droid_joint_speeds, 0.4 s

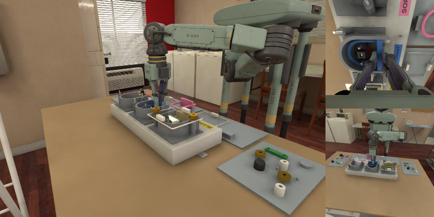R joints -51 109 78 107 68 96 35, 680 -45 90, 1 0 -100, -100 6 -1, 11. Torso joints 589. Base. Camera 1073 501 309, -56 -75 -34, -79 61 -3

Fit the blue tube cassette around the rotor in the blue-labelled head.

[0.00, 0.00, 0.00, 0.00, 0.00, 0.00, 0.00, 0.82, 0.000, 0.000, 0.000, 0.000]
